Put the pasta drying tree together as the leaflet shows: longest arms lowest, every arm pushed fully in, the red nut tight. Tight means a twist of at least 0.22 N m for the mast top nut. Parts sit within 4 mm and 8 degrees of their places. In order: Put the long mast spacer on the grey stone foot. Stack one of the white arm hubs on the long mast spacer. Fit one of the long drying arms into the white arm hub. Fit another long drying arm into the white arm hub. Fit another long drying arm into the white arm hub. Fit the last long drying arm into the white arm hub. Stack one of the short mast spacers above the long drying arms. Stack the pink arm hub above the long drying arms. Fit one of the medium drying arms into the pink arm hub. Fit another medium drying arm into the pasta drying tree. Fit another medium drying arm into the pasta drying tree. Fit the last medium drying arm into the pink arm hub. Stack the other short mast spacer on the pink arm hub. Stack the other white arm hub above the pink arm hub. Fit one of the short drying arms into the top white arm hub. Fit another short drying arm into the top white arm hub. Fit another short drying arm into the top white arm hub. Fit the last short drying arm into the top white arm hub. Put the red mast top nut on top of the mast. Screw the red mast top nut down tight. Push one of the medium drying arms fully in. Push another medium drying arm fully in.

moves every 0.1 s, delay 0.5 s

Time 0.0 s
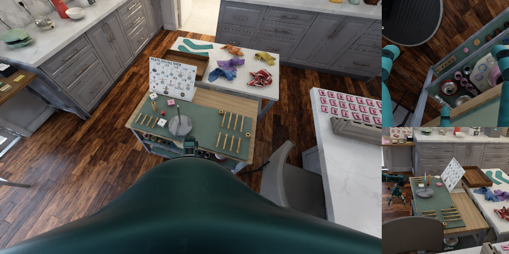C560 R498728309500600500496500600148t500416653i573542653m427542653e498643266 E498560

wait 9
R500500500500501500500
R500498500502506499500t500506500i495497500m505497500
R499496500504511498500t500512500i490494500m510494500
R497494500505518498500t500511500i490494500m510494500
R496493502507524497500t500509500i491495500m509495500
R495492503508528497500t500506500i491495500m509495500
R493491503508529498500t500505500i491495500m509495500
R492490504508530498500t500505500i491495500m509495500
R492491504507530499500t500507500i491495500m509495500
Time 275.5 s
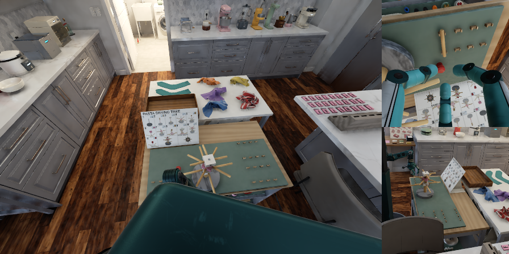C550 R480701314479593529413469537029t500477653i519511652m480511653e486648239 E425550

R496520503493484492500
R497514502496489494500
R499507501498494497500
hold
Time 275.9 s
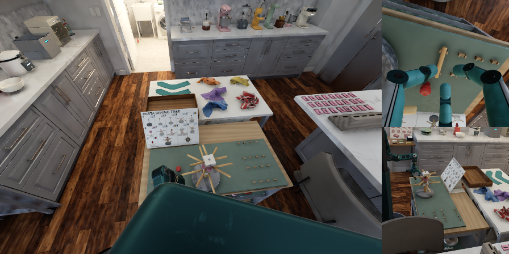C550 R475716316491599509401491506029t500477653i519511652m480511653e482647250 E425550

hold
hold
R500508499t500499500i501501500
R499517499
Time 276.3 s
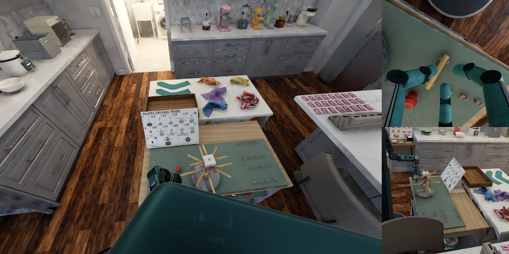C550 R474723317500600500401500489029t500477653i519511652m480511653e479646256 E425550

R499521500
R500521501
R500518500
R500513500
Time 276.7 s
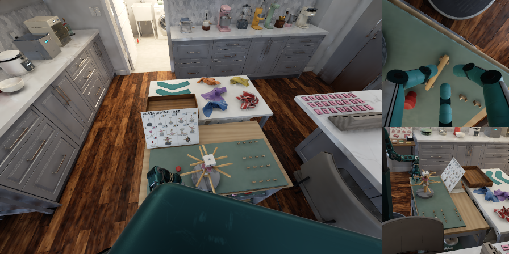C550 R474724317500600500401500489029t500477653i520511652m480511653e479646256 E425550

R500506499
hold
hold
R500500500t500505500i496498500m505497500
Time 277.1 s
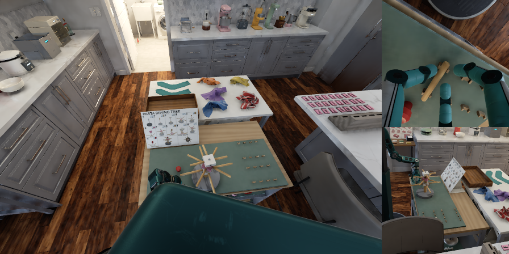C550 R474731316500600500401500489031t500476653i521512652m480511653e478645259 E425550

hold
Rt500501500i496498500m505497500
Rt500499499i496498500m504498499
Ri496498500
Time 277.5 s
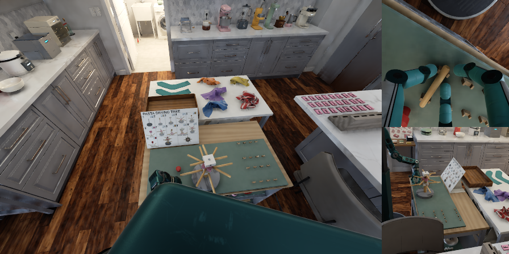C550 R474734316500600500401500489031t500476653i521512652m480511653e477644260 E425550

Rt500505499i497499499m504498498
Rt500511497i492496496m509495495
Rt500516494i486492491m516491491
Rt500518491i484491489m518490488
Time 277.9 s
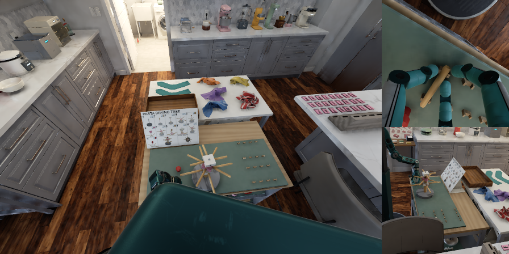C550 R474734316500600500401500489023t500477653i516510652m485509653e477644260 E425550

Rt500518491i486492491m515491491
Ri488493493
Rt500514494m510494494
R500497501t500511495m511494493
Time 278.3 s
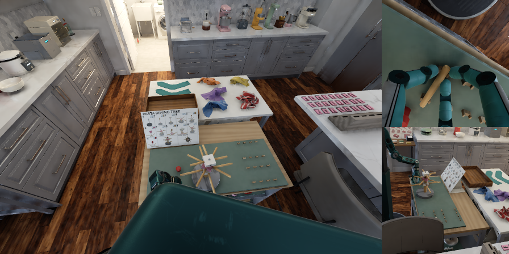C550 R474734316500600500401500489014t500479653i512507650m490506650e477644260 E425550

R500488501
R500478501503498498500t500512494i488493492m512493492
R500473499510495495500t500512494
R500469498517492493500
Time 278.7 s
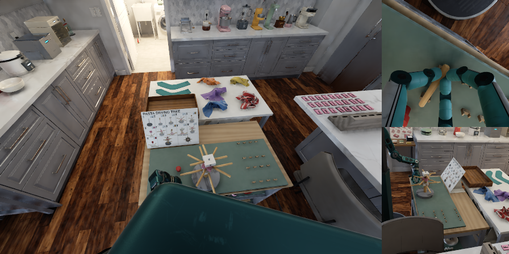C550 R474733317500600500401500489005t500485650i509505649m494503648e477644261 E425550

R501463498522490492500
R500457498524488494500
R498452496523488497500
R496450490518492503500
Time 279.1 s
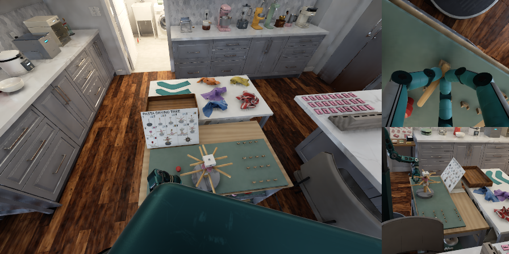C550 R474727317502600503401502487003t500485650i507504648m494503648e478645257 E425550

R496450481511497510500
R505458474502504515500
R521472472493511517500
R535487474488516516500
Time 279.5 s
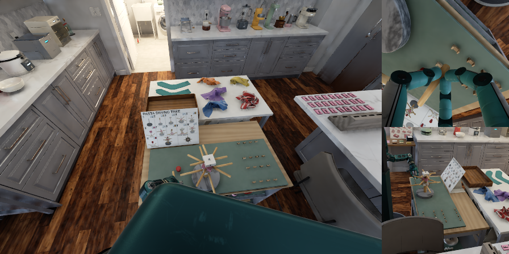C550 R474711317508594534405517475004t500484650i507504648m494503649e484648240 E425550

R541498478488519515500
R541499483490516512500
R540492487492507508500
R537483492495496502500
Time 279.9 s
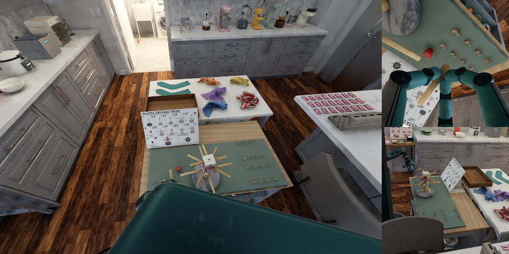C550 R476692308493590542402502479005t500483651i507504648m494503649e494647222 E425550

R534477496497487495500
R536476500495483491500
R543479505492485489500
R548484511489489489500
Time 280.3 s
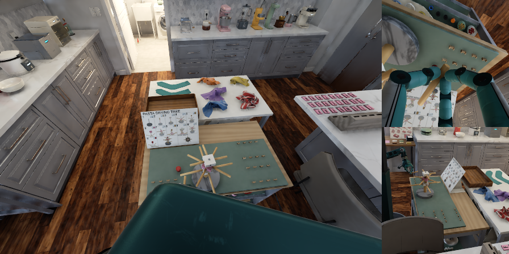C550 R492690300483594531402482500005t500482651i507504648m494503649e488647217 E425550

R549489517488492489500
R543491520489494491500
R534493519491496494500
R525495516493497496500
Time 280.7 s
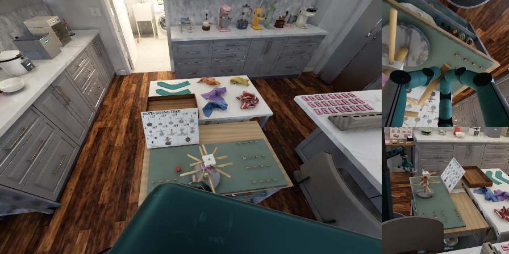C550 R508680299487597521402490481005t500482651i507504648m494503649e485648225 E425550

R518496512495498497500
R511497508497499497500
R505498504
hold
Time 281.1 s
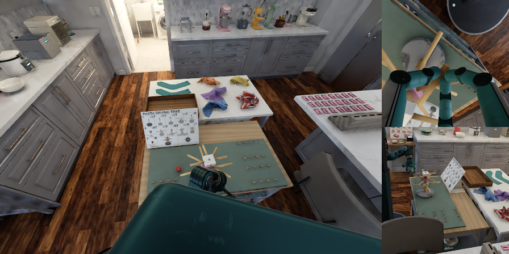C550 R526677306497600505404498473005t500482651i507504648m494503649e490648243 E425550

R500500500
hold
R498500499
R496498498
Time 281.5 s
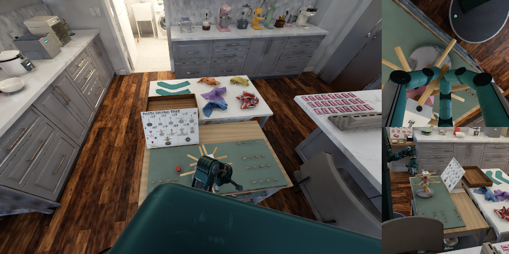C550 R531675310500600500404500471005t500482651i507504648m494503649e493647250 E425550

R495497499499500500500
hold
R499500500
hold
hold
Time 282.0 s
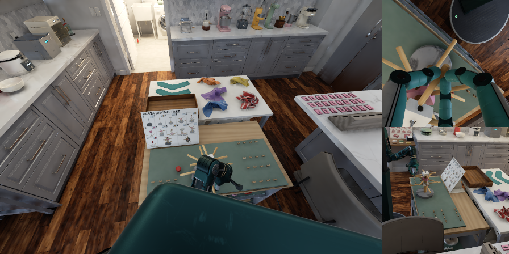C550 R531675310500600500404500471005t500482651i507504648m494503649e493647249 E425550

R500500501
R499500503500501500500
R498500505
R498500505
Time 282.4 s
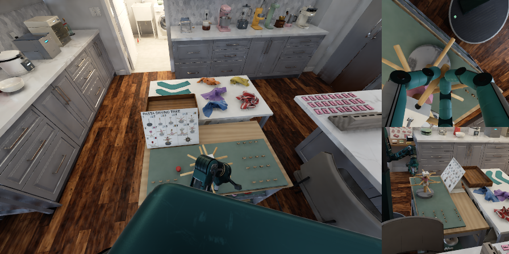C550 R530675309500600499404500471005t500482651i507504648m494503649e493647250 E425550

R499499505
R499499503
R499500503
R499500503
R499500505
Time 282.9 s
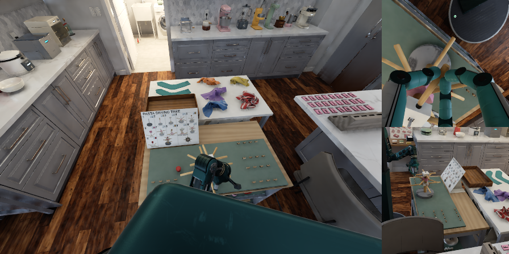C550 R530675311500600499404500472005t500482651i507504648m494503649e493647251 E425550

R499500505
R499500506500499500500
R500500499500500500500
R500500497
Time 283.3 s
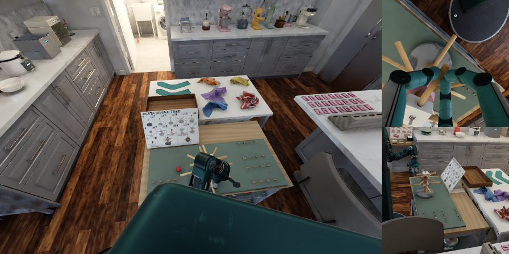C550 R529675312500600499404500472005t500482651i507504648m494503649e493647252 E425550

hold
hold
hold
hold
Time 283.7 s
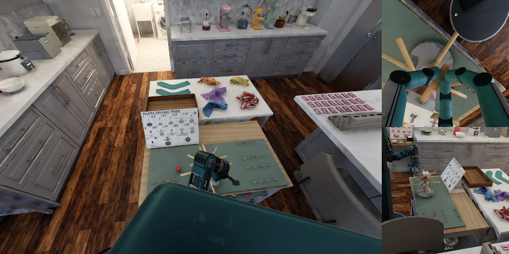C550 R529675314500600499404500471005t500482651i507504648m494503649e493646253 E425550

R501500495
R502500491
R501499492
hold
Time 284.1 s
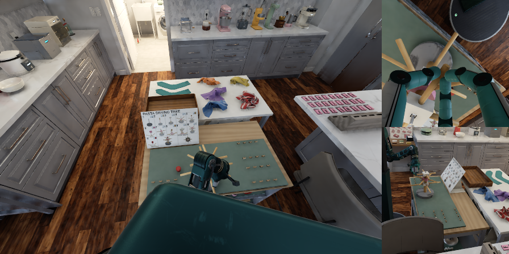C550 R529675313500600499404500472005t500482651i507504648m494503649e493646253 E425550

hold
hold
R500501501
R499502501498500500500
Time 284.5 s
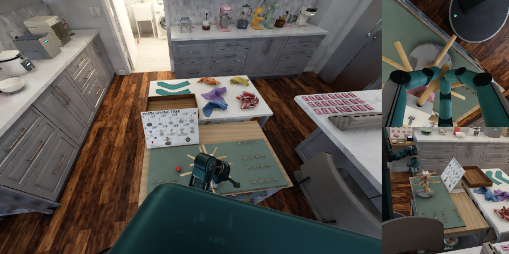C550 R529675311500600499404500472005t500482651i507504648m494503649e493647251 E425550

R499502502
R499501503498501499500
R499500503
R499500503500500500500
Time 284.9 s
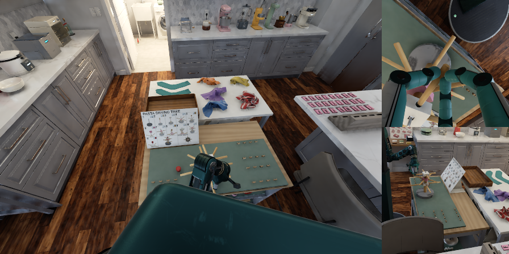C550 R529675311500600499404500472005t500482651i507504648m494503649e493647251 E425550

R499500503
R499500504
R500500500
hold
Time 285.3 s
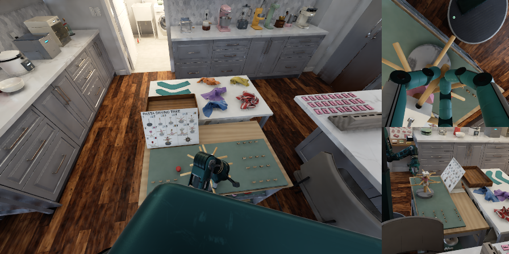C550 R529675312501600496404500473005t500482651i507504648m494503649e493646253 E425550

hold
hold
hold
hold
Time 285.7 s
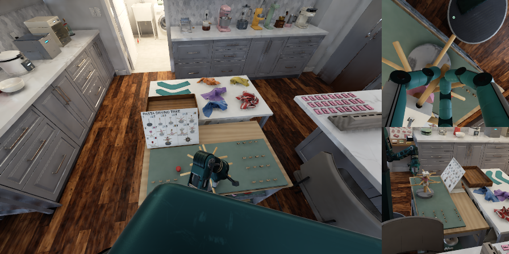C550 R529675313501600496404500473005t500482651i507504648m494503649e493646254 E425550

R500500497
R501501495
hold
hold
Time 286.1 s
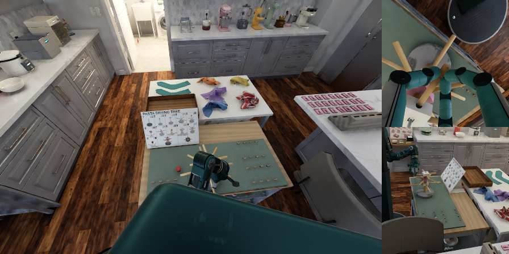C550 R529675312501600497404500473005t500482651i507504648m494503649e493646253 E425550

R500499500
hold
hold
R499499501501501500500
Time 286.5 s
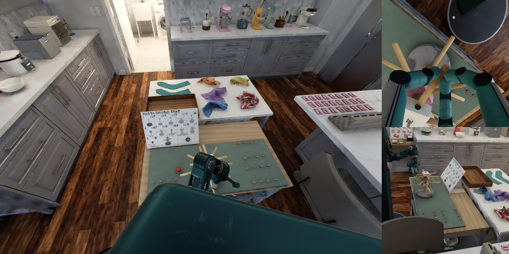C550 R529676311501600497404500473005t500482651i507504648m494503649e493647251 E425550

R499498502502501500500
R499498503
R500499503501500501500
R500500503
R499500502
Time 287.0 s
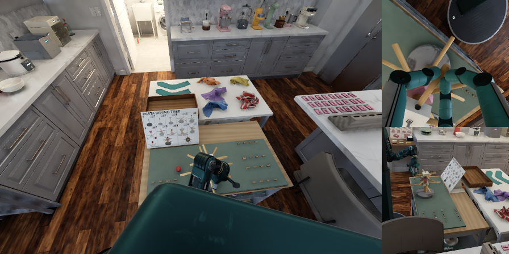C550 R529676311501600497404500473005t500482651i507504648m494503649e493647251 E425550

R498500503
R499500504
R500500505
R500500505500498500500
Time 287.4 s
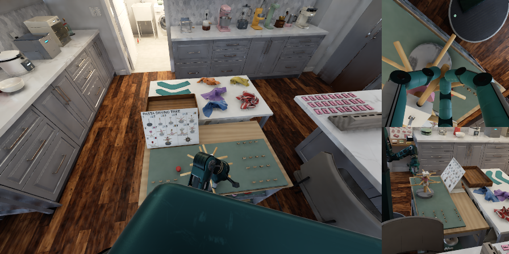C550 R529675312500600499404500473005t500482651i507504648m494503649e493647252 E425550

R501500505501497500500
R502500505501496500500
R500500498500501500500
hold
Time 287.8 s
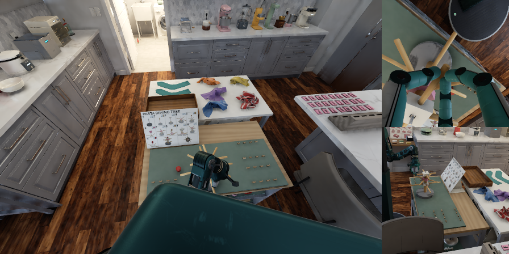C550 R528675313500600499404499473005t500482651i507504648m494503649e493646253 E425550

hold
hold
hold
hold
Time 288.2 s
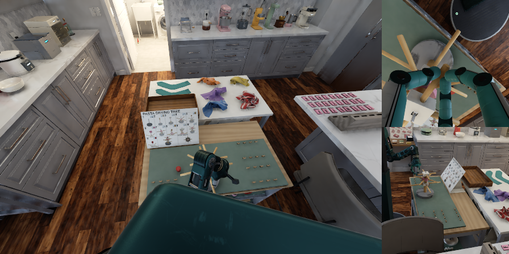C550 R529675315500600499405500469005t500482651i507504648m494503649e493646254 E425550

R501500493
R503500487
R502500488
hold
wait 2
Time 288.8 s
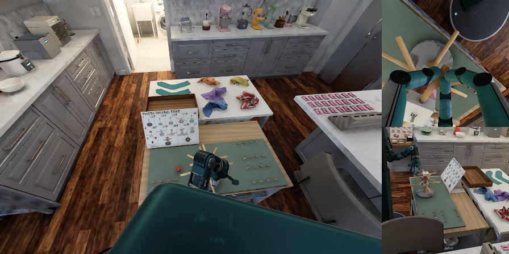C550 R528675314500600499404500472005t500482651i507504648m494503649e493646253 E425550

hold
R500499502499501500500
R500499503
R499500504500501499500
